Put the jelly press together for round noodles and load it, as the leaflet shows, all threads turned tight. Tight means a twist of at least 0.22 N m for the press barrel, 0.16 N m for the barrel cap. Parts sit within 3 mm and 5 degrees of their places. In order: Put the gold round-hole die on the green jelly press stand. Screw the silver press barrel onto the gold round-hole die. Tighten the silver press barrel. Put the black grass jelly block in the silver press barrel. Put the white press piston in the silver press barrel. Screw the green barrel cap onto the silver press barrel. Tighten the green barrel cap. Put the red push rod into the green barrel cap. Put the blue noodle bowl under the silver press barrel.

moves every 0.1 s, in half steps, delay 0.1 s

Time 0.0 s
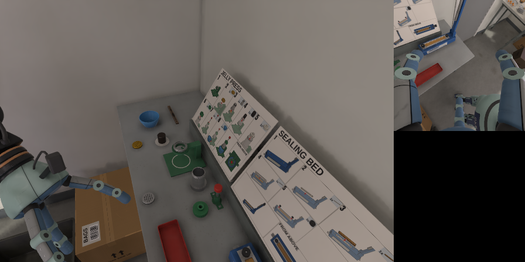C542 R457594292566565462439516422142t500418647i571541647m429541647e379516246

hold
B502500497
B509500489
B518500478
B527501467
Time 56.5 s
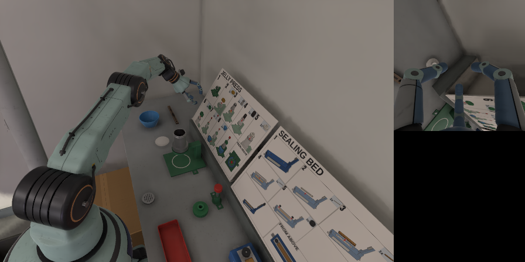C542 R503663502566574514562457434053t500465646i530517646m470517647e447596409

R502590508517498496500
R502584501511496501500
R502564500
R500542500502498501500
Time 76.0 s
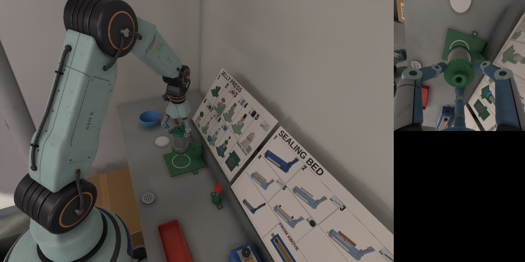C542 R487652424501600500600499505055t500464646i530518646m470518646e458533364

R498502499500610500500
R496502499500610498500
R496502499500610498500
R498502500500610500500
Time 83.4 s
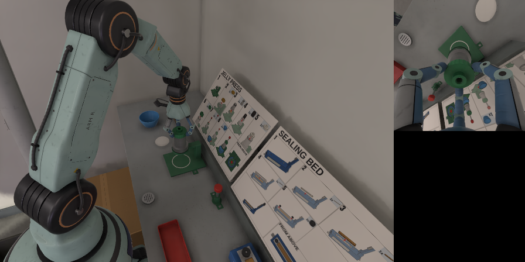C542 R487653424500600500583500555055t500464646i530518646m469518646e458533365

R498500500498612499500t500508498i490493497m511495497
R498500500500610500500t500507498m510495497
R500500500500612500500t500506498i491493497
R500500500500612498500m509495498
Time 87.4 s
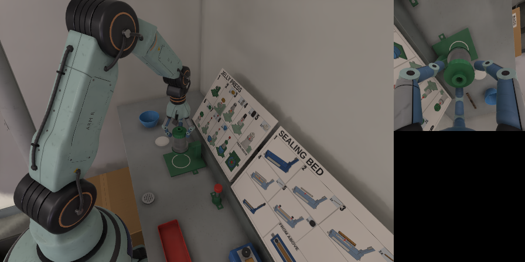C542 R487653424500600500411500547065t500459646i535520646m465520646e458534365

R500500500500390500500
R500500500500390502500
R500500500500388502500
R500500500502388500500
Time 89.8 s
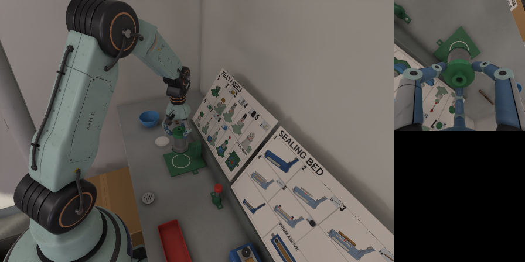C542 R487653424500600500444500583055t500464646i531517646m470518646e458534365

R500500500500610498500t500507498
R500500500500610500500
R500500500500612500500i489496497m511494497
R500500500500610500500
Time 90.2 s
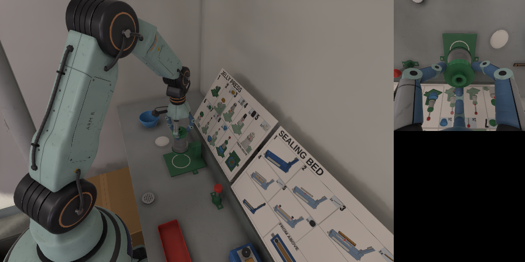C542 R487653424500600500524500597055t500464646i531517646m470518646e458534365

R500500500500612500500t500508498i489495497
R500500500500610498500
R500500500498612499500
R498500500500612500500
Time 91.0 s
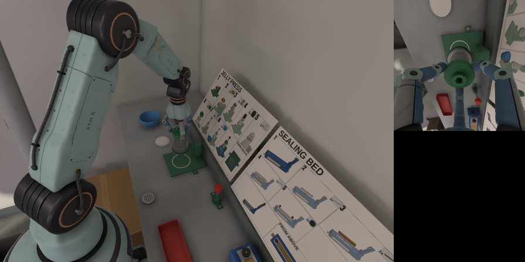C542 R487653424500600500593500464055t500464646i531517646m469518646e458534365

R498500500500610500500
R500500500500610500500
R500500500500612498500
R498500500498610499500t500506498i490496497m510493497
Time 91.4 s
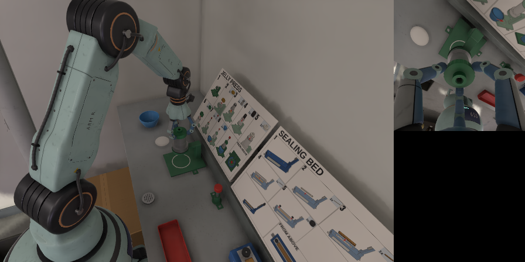C542 R487654424500600500536500407055t500465646i531517646m469518646e458534365

R500500500500604500500
R500500500500566500500
R500500500500522500500t500507498i488495497m512493496
Rt500509498i487494496m513492496
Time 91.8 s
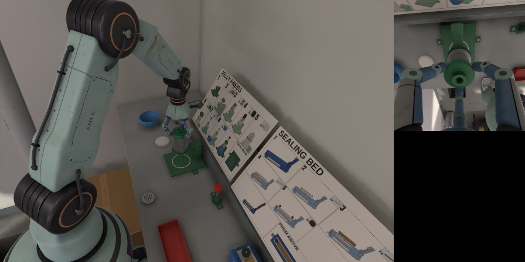C542 R487654424500600500477500403055t500464646i531517646m469518646e458534365

Rt500510498i486493496m514492495
Rt500507498i489495497m511494497
R498500500500498500500t500502499i496498499m504498499
R498500500500496500500t500499500i501501500m499500500
R500500500500494500500t500497500i503502500m497502500
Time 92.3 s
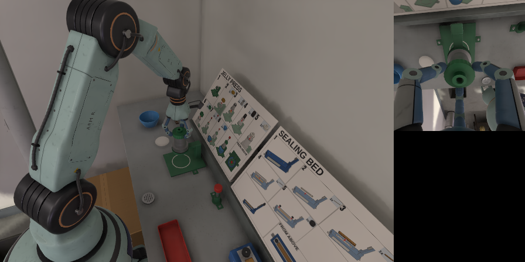C542 R487654424500600500477500403056t500464646i532518646m469518646e458534365

R500500500500488500500t500497500m497502500
R500500500500450500500
R500500500500410500500i501501500m498501500
R500500500500392500500t500499500i501501500
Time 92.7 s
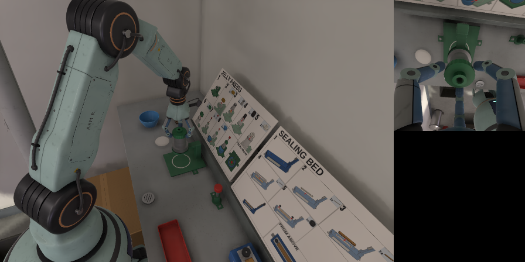C542 R487654424500600500504500400063t500461646i534519646m466520646e458534365

R500500500500388502500
R500500500500388502500m499500500
R500500500500388500500t500499500
R500500500500388500500t500499500
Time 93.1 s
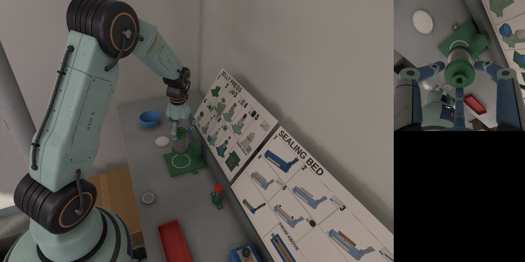C542 R487654424500600500577500437064t500460646i535520646m465520646e458534365

R500500500500396502500t500499501
R500500500500434502500
hold
hold
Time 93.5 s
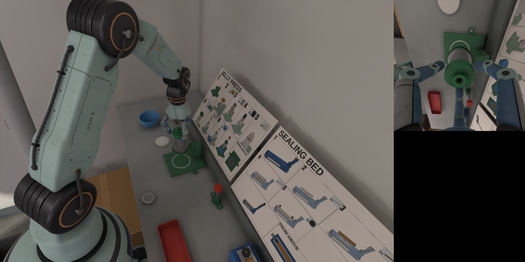C542 R487654424500600500600500493065t500459647i535520646m465520646e458534365

R500500500500500500500
hold
Rt500505500i496498500m504498500
R500500500500502500500
R500500500500504500500t500505500m504498500
R500500500500506500500t500504500i496498500m501500500
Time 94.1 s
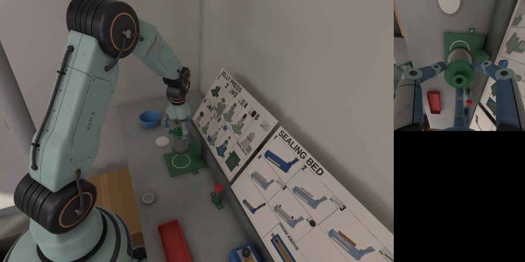C542 R487654424500600500600500492059t500463647i532519646m467519646e458534365

R500500500500512500500t500509497i490494497m511494497
R500500502500542500500t500517494i479488492m522487492
R500500500500576498500t500522492i473485488m527483488
R500500500500596498500t500519493i476486490m524485489
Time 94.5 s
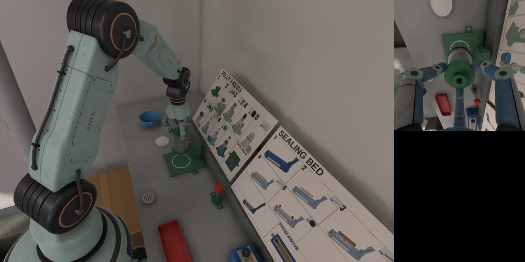C542 R487654424500600500595500469054t500465646i530518646m469518646e458534365

R500500500500600500500t500518494i478487491m522486491
R500498500500586500500t500516495i479488492m521487492
R500498500500570498500i479489492m520488492
R500500500500556498500t500515495m519488492
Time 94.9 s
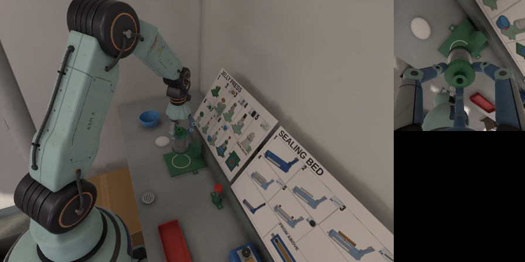C542 R487654424500600500554500416054t500466646i531517646m470518646e458534365

R500500500500540500500i480490493m518487493
R500498500500522500500
Ri479492493m517485493
hold
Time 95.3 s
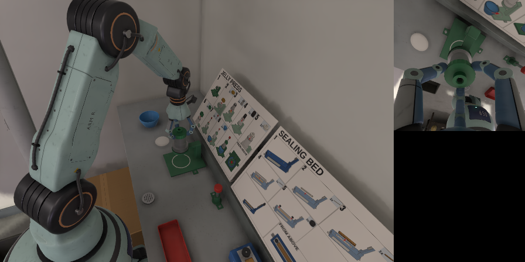C542 R487654424500600500532500405054t500466646i532516646m471520646e458534365

Ri478493493m516485493
hold
Ri478493493m516484493
hold
hold
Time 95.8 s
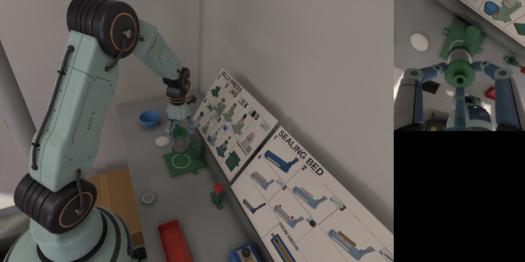C542 R487654424500600500532500405054t500466646i531517646m471519646e458534365

hold
R500496500t500507498i489496497m508492497
Rt500499500i500499500m501500500
R500494500t500498500i502501500m498501500
R500492500t500496500i503502500m497502500
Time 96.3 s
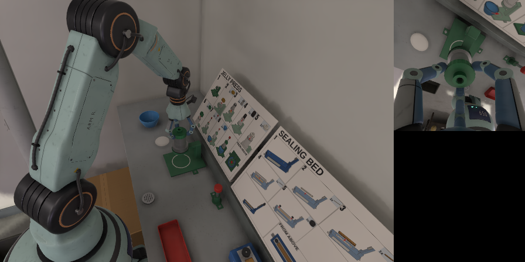C542 R487654424500600500532500405057t500464646i533517646m470520646e458534365

R500482500t500494500i505504500m494502500
R500468498t500494500i505504500m494502500
R503456495502502500500i503503500
R511452485505500497500m498500500
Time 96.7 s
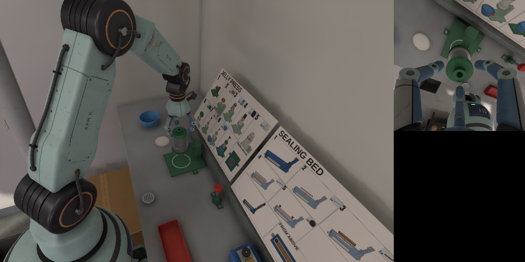C542 R487648424500600500531500405069t500458646i537521646m464522646e457532363

R526468465516488490500
R537486443528472481500
R544502431530460472500
R548512430526454465500
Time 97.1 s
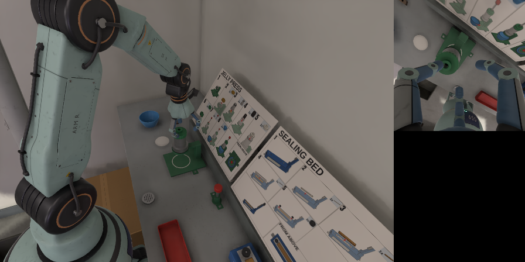C542 R493642416510598516545510411070t500457646i538522646m463522646e454525351

R547518432515448463500
R545520435503444462500
R544520439491442465500
R547522441480440470500
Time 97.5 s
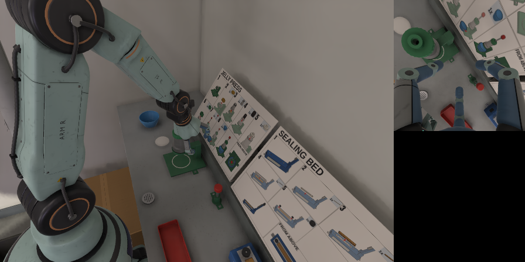C542 R504646401526591531578499437071t500457646i538522646m463522646e452521340

R547520441473442474500
R547520441470442479500
R547522441467442490500
R548526445461442502500
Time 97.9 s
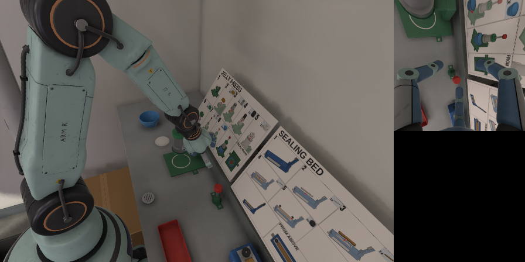C542 R514651388529592525595476480071t500457646i538522646m463522646e456522340

R545534449462444514500
R542542452464450521500
R535554460470458526500
R529560468478468526500
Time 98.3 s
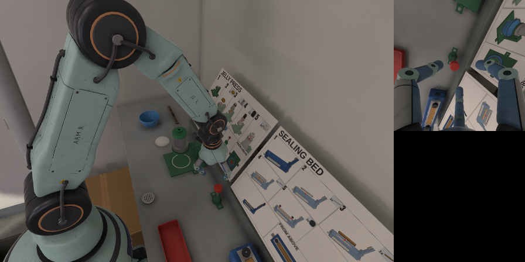C542 R523659377511599508596488524071t500457646i538522646m463522646e467528343

R518552481487482516500
R506538492495494505500
R500520498
hold
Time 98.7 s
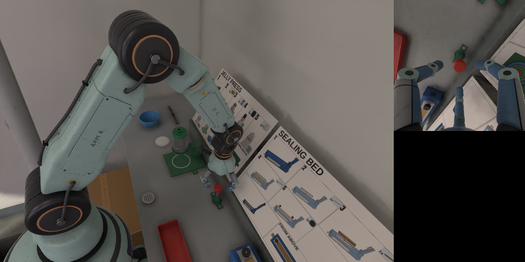C542 R525670373500600500593500536071t500457646i538522646m463522646e479537348

hold
hold
R500510502t500510500i491495500m509495500
R499524504498498500500t500506500i492496499m508495499
R499534504t500503500i497498500m503498500
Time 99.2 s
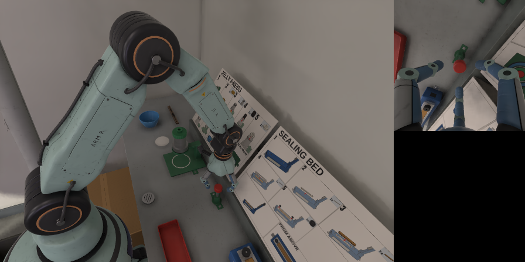C542 R525671373500600500593500536067t500459646i536521646m464521646e480538348

R499536502t500504500i496498500m503498500
R500526500t500509498i490494497m510494497
R500516500t500504500i497498500m503499500
R500508500t500507499i491495498m509495498
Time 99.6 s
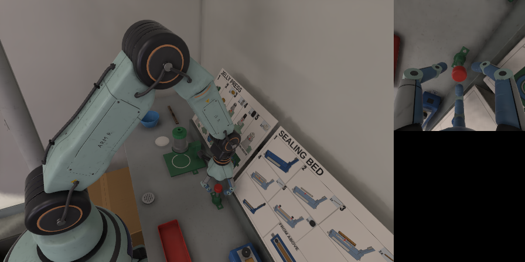C542 R525678373500600499593501537050t500467646i529516646m472516646e484542351

Rt500498501i503502502m497502502
hold
Rt500496501
Rt500505501i496497501m504497501
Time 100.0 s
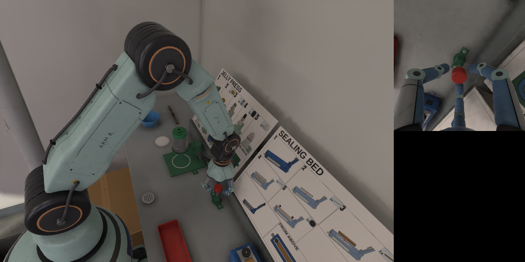C542 R525679373500600499593500536045t500469646i526515646m474515646e485543351

Rt500511500i490494500m510494500
Rt500512500i490494500m510494500
Rt500504499i495497498m505497498
Rt500503500i497498500m503498500
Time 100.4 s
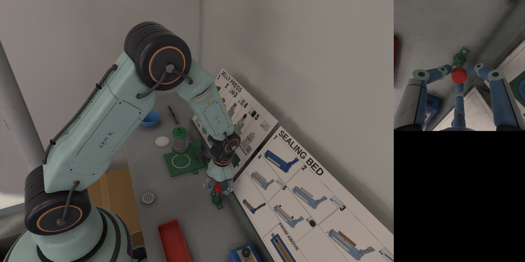C542 R525679373500600499593500536030t500477647i520511647m480511647e485543351

Rt500504498i494497497m506496497
Rt500510496i488494495m512493495
Rt500513494i483491491m517490491
hold
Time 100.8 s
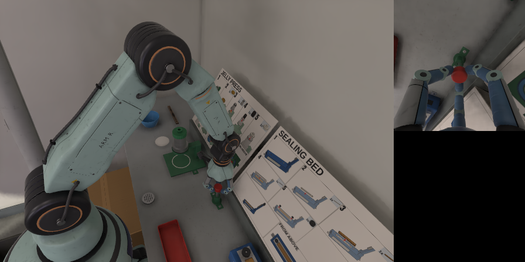C542 R525679373500600499593500536026t500479646i518510646m482510646e485543351

hold
Rm516492492
Ri485491492
R500496500
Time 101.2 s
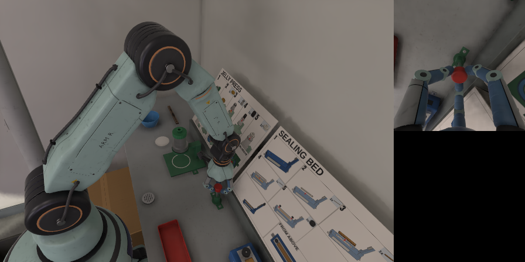C542 R525679373500600499593500536025t500480646i518510646m482510646e485543351

R500482500
R500464500
R498444500
R497432503
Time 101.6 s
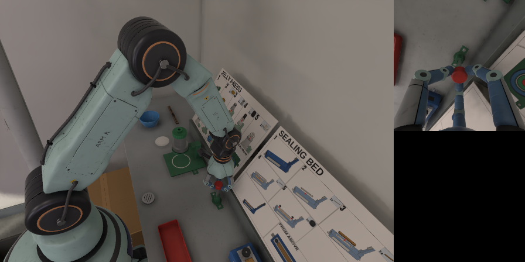C542 R525673373500600499593500536025t500480646i518510646m482510646e482540350

R485428520500498500500
R471428540500496500500
R455426559500500500500
R444424572500506502500
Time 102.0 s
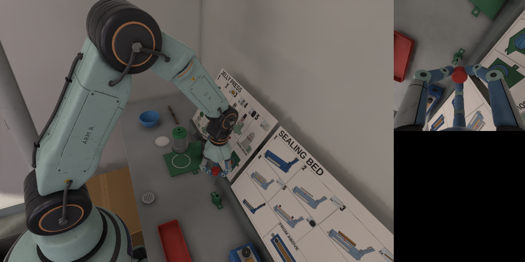C542 R521657379500600500593500538025t500480646i518510646m482510646e472532347

R440424579500512502500
R439426584500518500500
R439428584500522500500
R438430582500522502500
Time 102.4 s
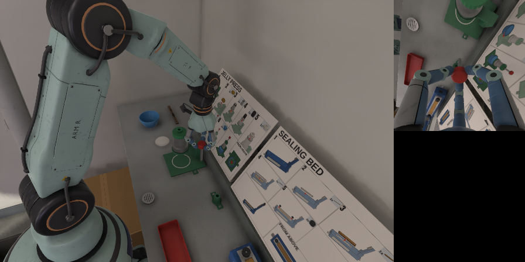C542 R507641397501600499596499528025t500480646i518510646m482510646e460526347

R438430582500520502500
R439432584500518502500
R447440575502512501500
R454452563502506501500
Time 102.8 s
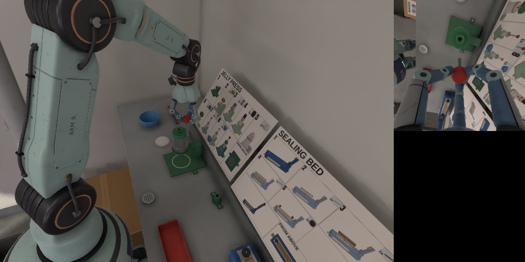C542 R494626415501600500599499514025t500480646i518510646m482510646e453524348

R466468546500500502500
R479484530500496502500
R489498515
R497506505
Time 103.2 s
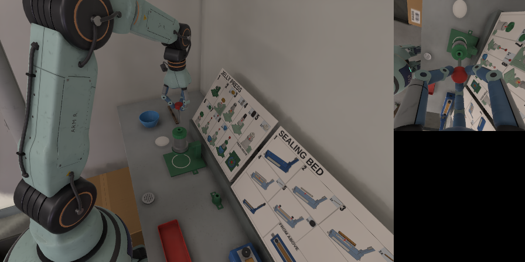C542 R487619424500600500599500514025t500480646i518510646m482510646e451525351

R500506500
R502504500
hold
R500502500
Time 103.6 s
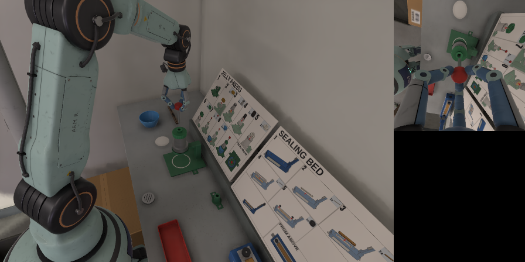C542 R487621424500600500599500514025t500480646i518510646m482510646e451525352

hold
hold
hold
R498512500t500509497i488493495m512493494
R494528501t500507497i491495496m510494495
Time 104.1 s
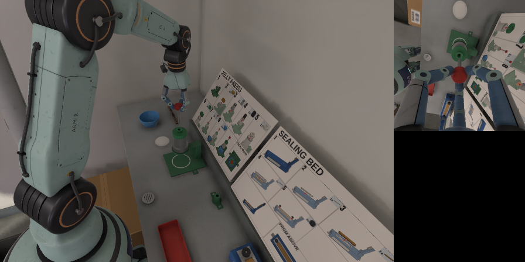C542 R487621424500600500599500514025t500480646i518510646m482510646e451525352

R496534501t500505498i493496497m508495496
R498530500t500504498i494496497m507496497
R500526498t500504499i495497498m506497498
R500522498t500503499m505498498
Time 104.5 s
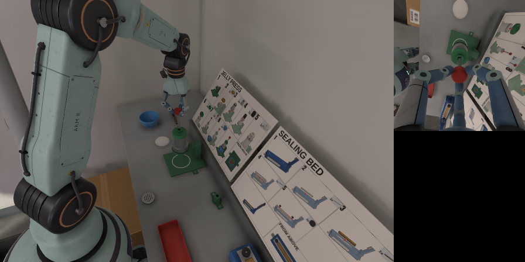C542 R486627424500600500599500514026t500479646i519510646m482510646e452526354

R500522500i496498499m504498498
R500520500
R500514500
Rt500503499m504498499
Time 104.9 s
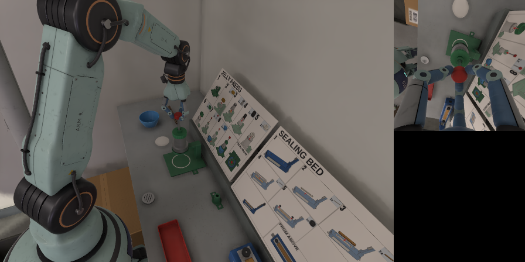C542 R486632424500600500599500514027t500478646i519510647m482510646e453527356

Rm503498499
hold
Rt500502499i497499499m503498499
R500498500t500501500i499500500m501500500
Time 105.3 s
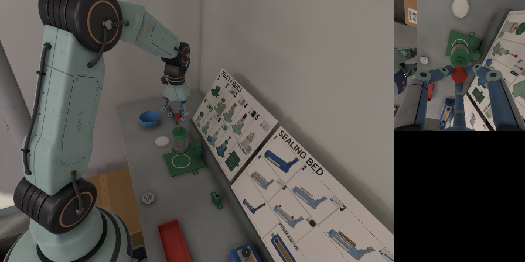C542 R486633424500600500599500514027t500478646i519510647m481510647e453527356

Rt500499500i501500500m499501500
R500496500t500497500i503501500m497502500
R500494500t500495500i505502500m496503500
R500484500t500494500i506504500m494504500
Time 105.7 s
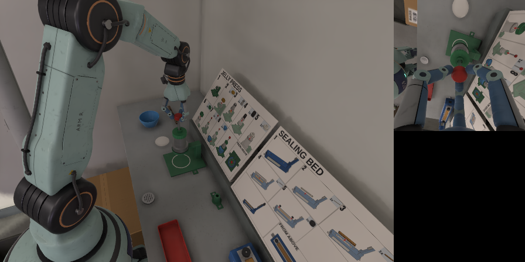C542 R486633424500600500599500514030t500477647i520511647m480511647e453527356

R500470500
R497450503503498497500
R492438508511496493500t500499500
R479450516523492486500
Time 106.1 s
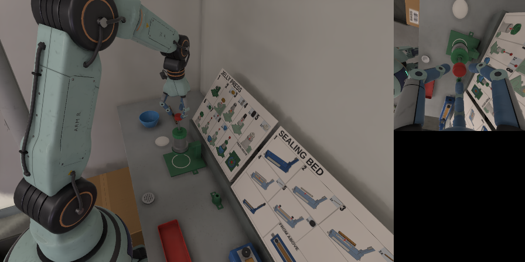C542 R486626425501600502599499515043t500471647i526514647m475515647e452525353

R470474526536488479500
R461500535544484477500i499500500
R458522537545480480500
R457538542545478482500
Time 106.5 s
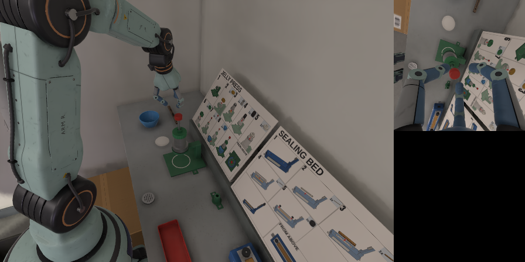C542 R481619431513596526596481521044t500471647i526515647m474515647e445520342

R455546542544478487500
R454554545541478492500
R453560549536478495500
R446568555529474501500
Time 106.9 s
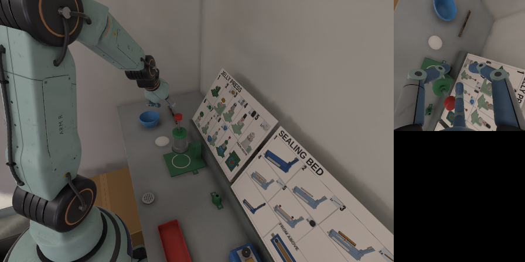C542 R471628441516581556589464527043t500471647i525515647m474515647e444520343

R440570558519472503500
R437574561511472503500
R440576565503472503500
R440574565489472497500
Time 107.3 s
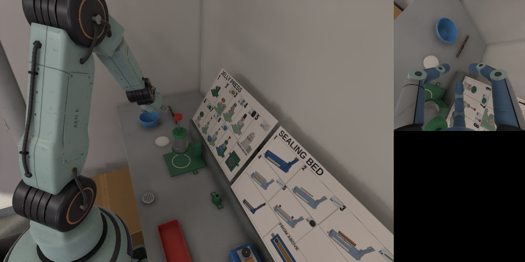C542 R458643454503571570583459538043t500471647i525515647m474515647e447528360

R444570564480474486500
R456552548480482485500
R470534530482490486500
R477526522484492487500
